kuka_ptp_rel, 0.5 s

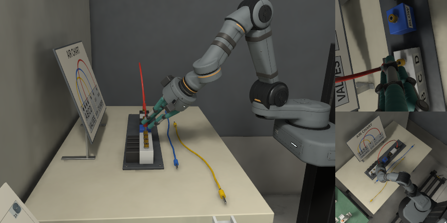R joints 2 -25 15 129 -91 44 144, 640 -23 105, 58 -41 -70, -79 -50 -36, 17. Torso joints 683. Camera 680 992 442, -10 -95 -28, -99 10 3

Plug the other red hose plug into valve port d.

PTP_REL {A1 1.32, A2 -2.00, A3 3.65, A4 1.14, A5 -5.56, A6 -0.37, A7 7.94}
GRIP(0.4)
